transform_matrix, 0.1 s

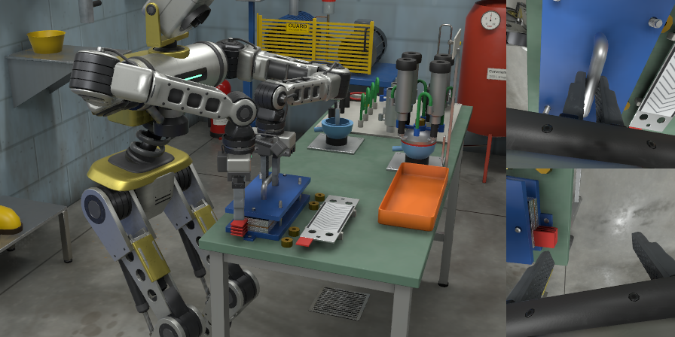R 412 -190 111, -1 0 -100, 61 -80 -1, 96. L 340 20 80, -1 0 -100, 96 28 0, 14. Base. Camera 1244 -1231 708, -57 74 -36, 80 61 0
right matrix: 0.795 0.607 -0.009 0.412 0.607 -0.795 0.000 -0.190 -0.007 -0.006 -1.000 0.111; gripper: 0.096
left matrix: -0.281 0.960 -0.005 0.340 0.960 0.281 0.003 0.020 0.004 -0.004 -1.000 0.080; gripper: 0.014
base: 0.000 0.000 0.000

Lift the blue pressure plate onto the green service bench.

right matrix: 0.795 0.606 -0.008 0.411 0.606 -0.795 0.000 -0.190 -0.006 -0.005 -1.000 0.112
left matrix: -0.280 0.960 -0.001 0.341 0.960 0.280 0.001 0.019 0.001 -0.001 -1.000 0.111; gripper: 0.000
